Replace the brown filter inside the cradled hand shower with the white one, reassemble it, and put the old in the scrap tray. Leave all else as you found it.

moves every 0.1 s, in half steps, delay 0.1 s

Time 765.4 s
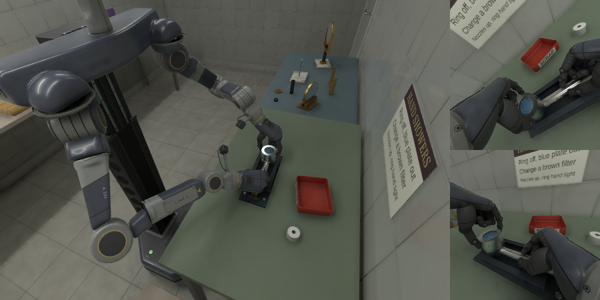C544 R524669389532569564594482472000t515536624i516559626m506544575r490540566l479539559e421636315 L535662413500600499406500533034t511487624i516420626m507456565r490459558l479460553e486633496

L498500500502392500500t504486499i500511499m500499498
L498500500502406500500t504484499i501512499r499499499l500499499e534508407
Ri500494498 L498500500502426500500t503485499
Ri501494498 L498498500504454500500t501494500i500505500r500499500
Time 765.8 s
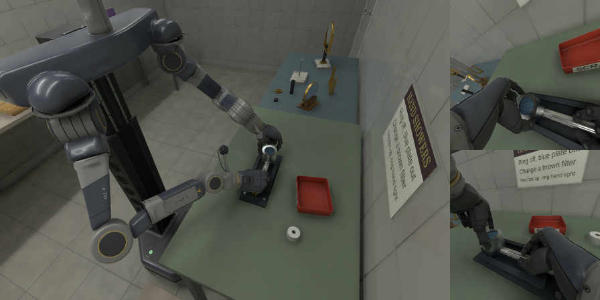C544 R524669389532569564594482472000t515536624i516559626m506544575r490540566l479539559e421636315 L535662412500600498408500462036t511488624i515419626m506455563r490458556l478458551e491638476

Lt500501500i500499500m500501501r501500500l500501501
Ri501494498 L498500502502516500500t501502500i500498500
Rt499501499 L498500502502546500500t501503500i500497500e491498542
L498500502502572502500t500504500i500496500
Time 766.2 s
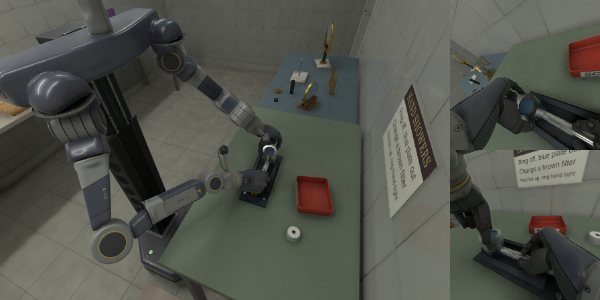C544 R524669389532569564594482472000t515536625i516558625m506544575r490540566l479539559e421636315 L535662412501600499409500459039t511490624i515417626m507456564r491458556l478459552e493638472

R496504502i500494498 L498500500502592502500t501506500i500494500m500500504r500502503l501501502e474490587
L496500500500602500500t503504500m500500506r499502506l501502503
Rt500502500i501495499 L496500500500604500500m500500506l501501506e478468593
Rt500506498i501493498m500500498r500500499l500500499 L496500500500604500500m500500506l500501504
